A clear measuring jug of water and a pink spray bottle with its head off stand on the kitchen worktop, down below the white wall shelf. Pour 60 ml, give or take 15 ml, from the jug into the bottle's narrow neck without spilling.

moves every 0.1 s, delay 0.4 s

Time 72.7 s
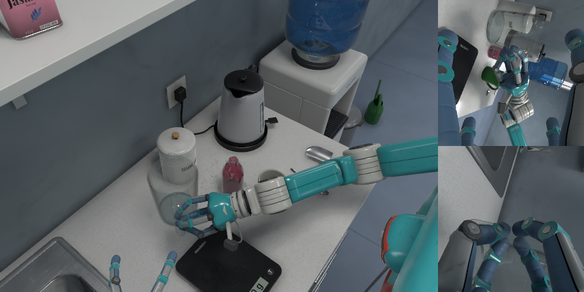C547 R477681355406533491469432567010t500490621i511500622m500513623r488500623e591675394 L467662314509536593419449528126t500573623i572500623m500428623r427500623e504659208

R501513499t498523484i477491484m494474482r529492478
R501510499t498523484i477491484m494474482r530492477
R501508499t498523484i477491484m494474482r530492477
R501507500t498523483i477491484m494474481r530492477
R501505500t498523483i477491484m494474481r529492477
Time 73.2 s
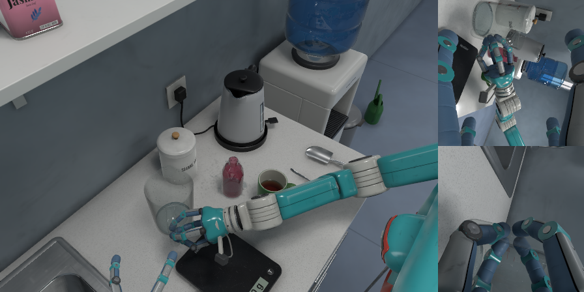C547 R474691354406534494471431567010t500490621i511500622m500513623r488500623e590678387 L467662314509536593419449528126t500573623i572500623m500428623r427500623e504659208

R501503500t498523483i477491484m494474481r529492477
R501502500501500500500t498523484i477491484m494474482r529492478
Rt498523484i477491484m494474482r529492478 L501499500
Rt498523484i477491484m494474482r529492478
Rt498523484i477491484m494474482r529492478
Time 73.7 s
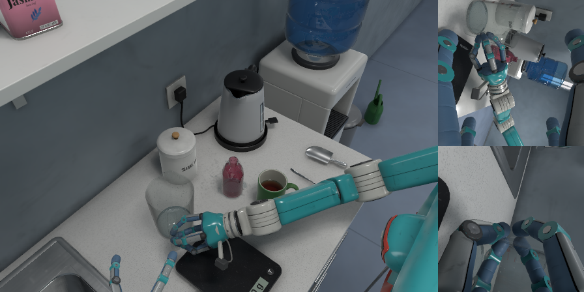C547 R474696354406533494471431566009t500490621i511500622m500512623r488500622e591679385 L467662314509536593419449528126t500573623i572500623m500428623r427500623e504659208

Rt498523484i477491484m494474482r529492478
Rt498523484i477491484m494474482r529492478
Rt498523484i477491484m494474482r529492478
Rt498523484i477491484m494474482r529492478
Rt498523484i477491484m494474482r529492478
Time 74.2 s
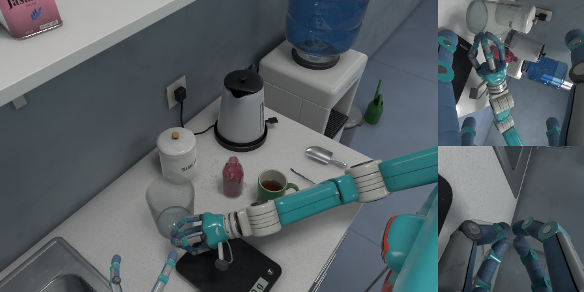C547 R474697354406533494471431566009t500490621i512500622m500512622r488500622e591680384 L467662314509536593419449528126t500573623i572500623m500428623r427500623e504660208

Rt499514491i485497491m498483490r519498488
Rt500503499i497499499m499497499r504499499
R500499500499500500500t500499500i501500500m500501500r499500500
Rt500498500i502500500m500502500r497500500
R501498499t500497499i503500499m500503499r497500499
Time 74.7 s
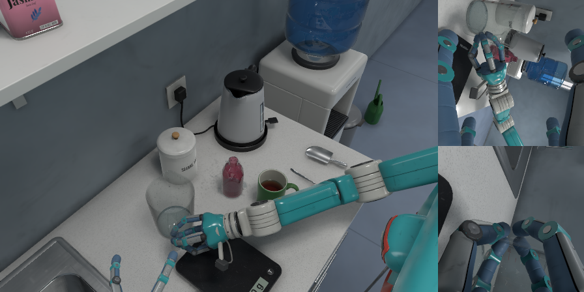C547 R474697354406533494471431566009t500490621i512500622m500512622r488500622e591680384 L467662314509536593419449528126t500573623i572500623m500428623r427500623e504660208

Rt500494500i506500500m500506500r493500500
Rt500488500i511500500m500511499r489500499
Rt500490501i511500501m500510500r490500500
Ri507500501m500506500r494500500
Rt500498501i503500501
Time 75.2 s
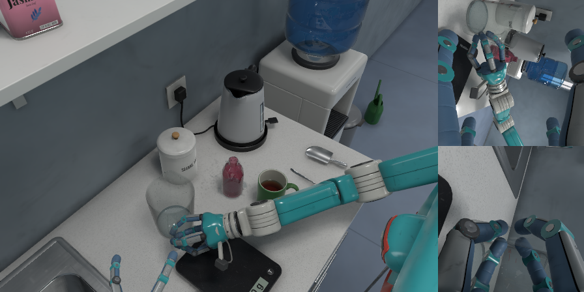C547 R474697354406533494471431566016t500486622i515500622m500516623r484500623e591680384 L467662314509536593419449528126t500573623i572500623m500428623r427500623e504660208

R502498500e499499504
R505497500
R510495500
R517493500
R522489500
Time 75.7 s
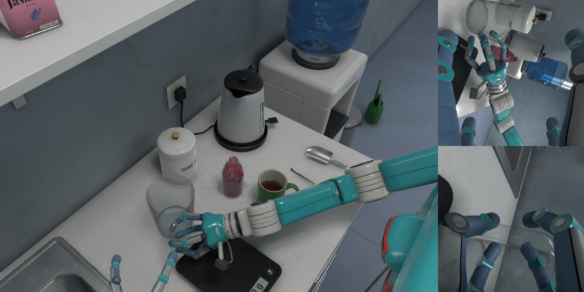C547 R474697354406534494471431567036t500475623i525500623m500525623r475500623e591680384 L467662314509536593419449528126t500573623i572500623m500428623r427500623e504660208

R526484500
R527477499
R525471499
R523467498e505497514
R521467498
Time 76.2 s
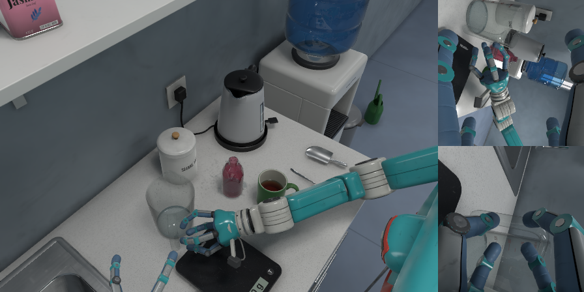C547 R482693354406534494471431566036t500475623i525500623m500525623r475500623e596682389 L467662314509536593419449528126t500573623i572500623m500428623r427500623e504660208

R519470498
R515475499
R512480499
R509486499
R505491500
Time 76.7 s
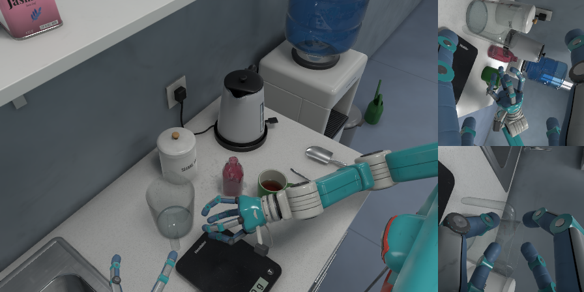C547 R496676353406534493471431566036t500475623i525500623m500525623r475500623e601683396 L467662314509536593419449528126t500573623i572500623m500428623r427500623e504660208

R502495500
hold
hold
hold
hold
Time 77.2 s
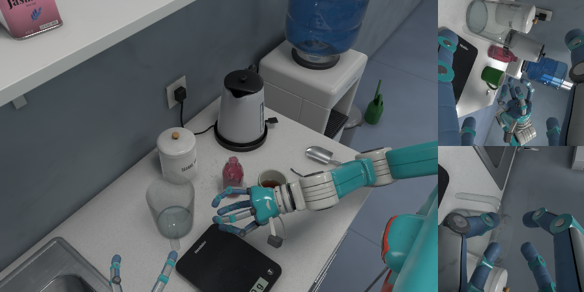C547 R500670353406534493471431566036t500475623i525500623m500525623r475500623e602682398 L467662314509536593419449528126t500573623i572500623m500428623r427500623e504660208

hold
hold
hold
hold
hold
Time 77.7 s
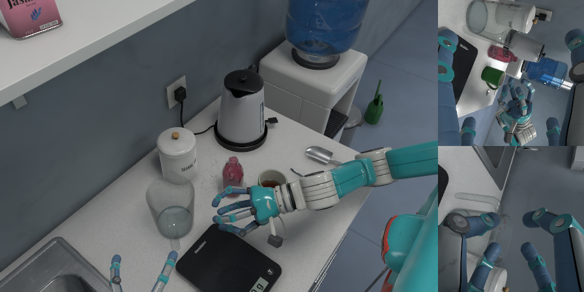C547 R500670353406534493471431566036t500475623i525500623m500525623r475500623e601682398 L467662314509536593419449528126t500573623i572500623m500428623r427500623e504660208

hold
hold
hold
hold
hold
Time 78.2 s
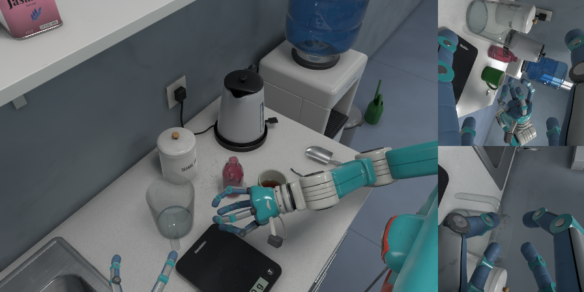C547 R500670353406534493471431566036t500475623i525500623m500525623r475500623e601682398 L467662314509536593419449528126t500573623i572500623m500428623r427500623e504660208

hold
hold
hold
hold
hold
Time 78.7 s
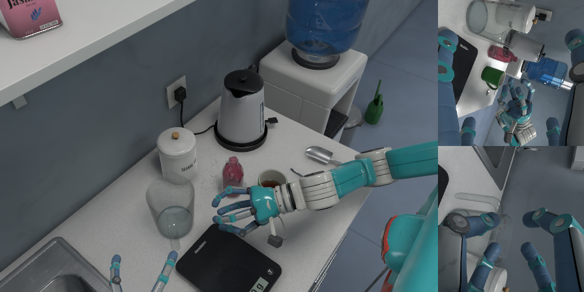C547 R500670353406534493471431566036t500475623i525500623m500525623r475500623e601682398 L467662314509536593419449528126t500573623i572500623m500428623r427500623e504660208

hold
hold
hold
hold
hold
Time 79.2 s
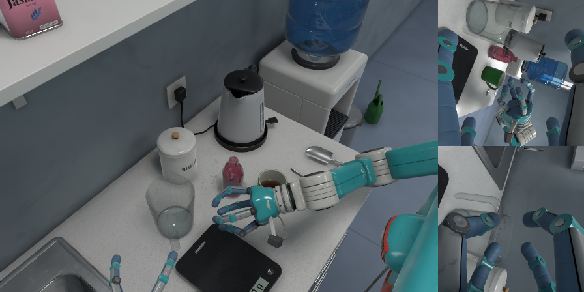C547 R500670353406534493471431566036t500475623i525500623m500525623r475500623e601682398 L467662314509536593419449528126t500573623i572500623m500428623r427500623e504660208

hold
hold
hold
hold
hold
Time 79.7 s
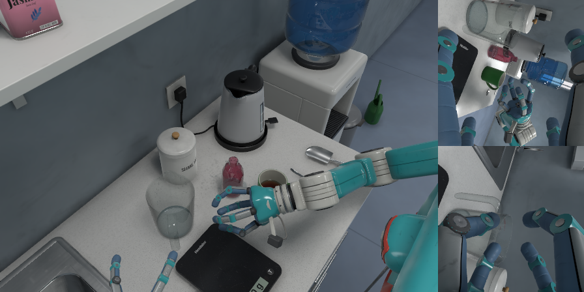C547 R500670353406534493471431566036t500475623i525500623m500525623r475500623e601682398 L467662314509536593419449528126t500573623i572500623m500428623r427500623e504660208

hold
hold
hold
hold
hold
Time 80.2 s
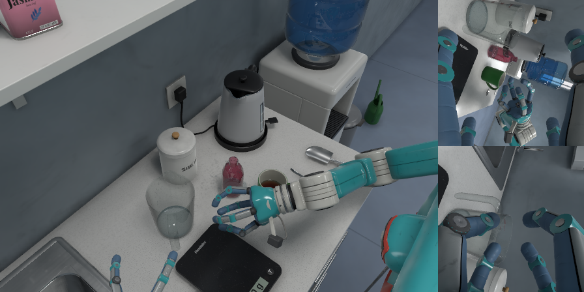C547 R500670353406534493471431566036t500475623i525500623m500525623r475500623e601682398 L467662314509536593419449528126t500573623i572500623m500428623r427500623e504660208

hold
hold
hold
hold
hold
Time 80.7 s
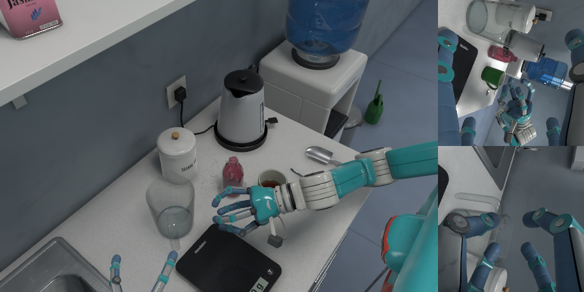C547 R500670353406534493471431566036t500475623i525500623m500525623r475500623e601682398 L467662314509536593419449528126t500573623i572500623m500428623r427500623e504660208

hold
hold
hold
hold
hold
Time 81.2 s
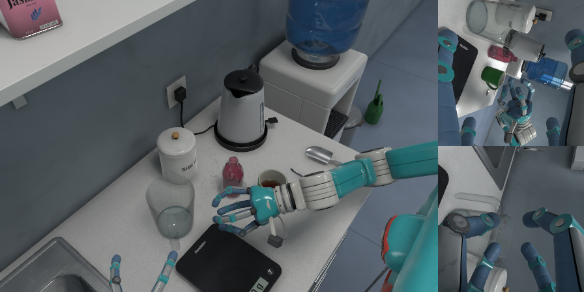C547 R500670353406534493471431566036t500475623i525500623m500525623r475500623e601682398 L467662314509536593419449528126t500573623i572500623m500428623r427500623e504660208

hold
hold
hold
hold
hold
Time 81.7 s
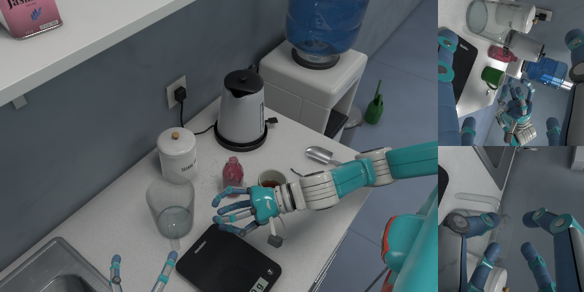C547 R500670353406534493471431566036t500475623i525500623m500525623r475500623e601682398 L467662314509536593419449528126t500573623i572500623m500428623r427500623e504660208

hold
hold
hold
hold
hold
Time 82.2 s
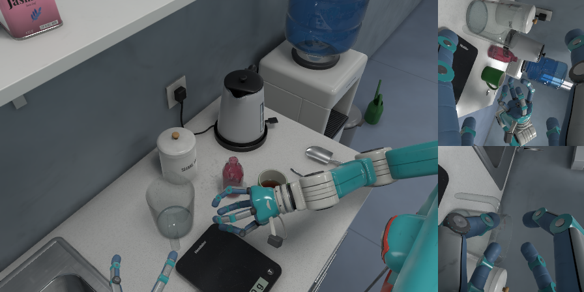C547 R500670353406534493471431566036t500475623i525500623m500525623r475500623e601682398 L467662314509536593419449528126t500573623i572500623m500428623r427500623e504660208

hold
hold
hold
hold
hold
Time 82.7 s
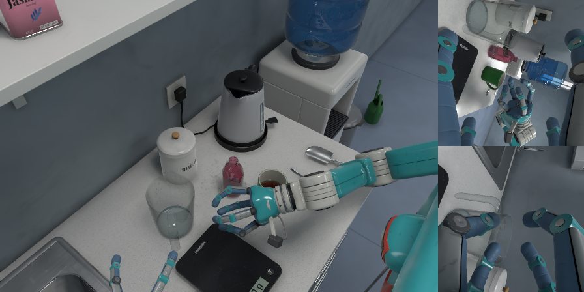C547 R500670353406534493471431566036t500475623i525500623m500525623r475500623e601682398 L467662314509536593419449528126t500573623i572500623m500428623r427500623e504660208

hold
hold
hold
hold
hold
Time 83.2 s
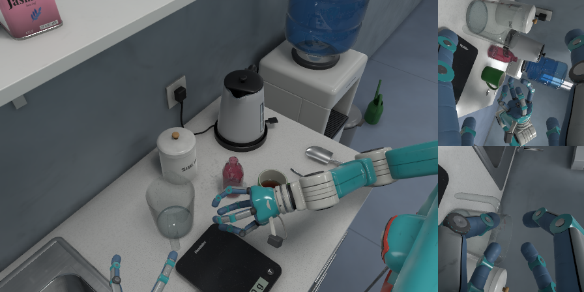C547 R500670353406534493471431566036t500475623i525500623m500525623r475500623e601682398 L467662314509536593419449528126t500573623i572500623m500428623r427500623e504660208

done
